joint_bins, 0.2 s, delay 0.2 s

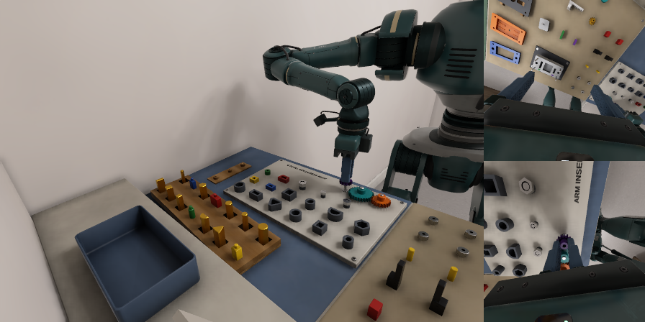R joints 80 67 -95 132 -102 83 -26, 325 -245 60, -1 0 -100, -100 -2 1, 15. L joints 107 22 -90 74 -76 100 -126, 523 98 271, 0 0 -100, 0 -100 0, 110. Torso joints 412. Base. Camera 959 -111 420, -72 -53 -44, -55 83 -8

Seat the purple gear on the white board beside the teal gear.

126 127 127 127 125 126 128 18 128 128 128 128 128 128 128 255 128 128 128 128
